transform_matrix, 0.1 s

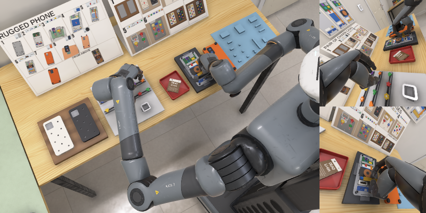R 448 -52 48, 4 1 -100, 88 -48 3, 0, tips 17 35 107, 25 54 109, 6 44 68, -13 41 61. L 560 211 104, 4 -18 -98, -49 86 -17, 21, tips 17 -28 123, 25 -66 125, 6 -65 125, -14 -66 121. Base. Camera 62 438 1147, 32 -21 -93, -61 -79 -3
right matrix: 0.482 0.875 0.038 0.448 0.876 -0.483 0.011 -0.052 0.028 0.028 -0.999 0.048; gripper: 0.000; thumb: 0.017 0.035 0.107; index: 0.025 0.054 0.109; middle: 0.006 0.044 0.068; ring: -0.013 0.041 0.061
left matrix: -0.874 -0.485 0.035 0.560 -0.483 0.857 -0.179 0.211 0.056 -0.173 -0.983 0.104; gripper: 0.021; thumb: 0.017 -0.028 0.123; index: 0.025 -0.066 0.125; middle: 0.006 -0.065 0.125; ring: -0.014 -0.066 0.121
base: 0.000 0.000 0.000

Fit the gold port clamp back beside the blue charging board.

right matrix: 0.505 0.862 0.030 0.428 0.863 -0.506 0.008 -0.045 0.022 0.022 -1.000 0.038; gripper: 0.001; thumb: 0.018 0.038 0.106; index: 0.025 0.051 0.107
left matrix: -0.874 -0.485 0.035 0.560 -0.483 0.857 -0.179 0.211 0.057 -0.173 -0.983 0.104; thumb: 0.017 -0.029 0.123; ring: -0.015 -0.066 0.121
